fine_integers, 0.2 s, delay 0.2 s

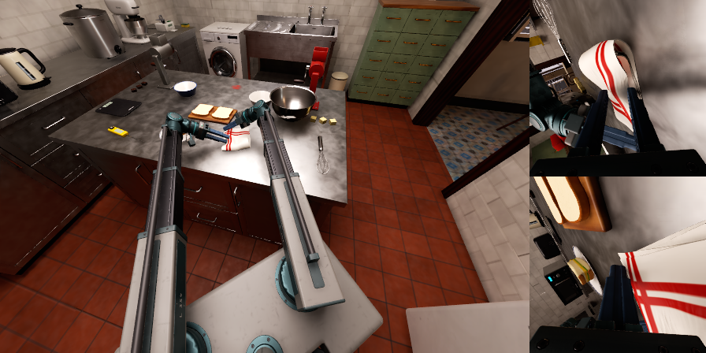R 831 -251 22, 51 66 -54, -64 -13 -76, 0. L 737 -215 31, -30 -81 -50, 37 39 -84, 27. Camera 26 -38 607, 54 -31 -78, -49 -87 0
83084,-25106,2158,-18323,11221,-1252,0,73659,-21461,3139,-7452,-25588,15292,2698

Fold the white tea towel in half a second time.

83521,-25333,1998,-18319,11237,-1276,0,73614,-21540,2817,-7433,-25602,15185,2994
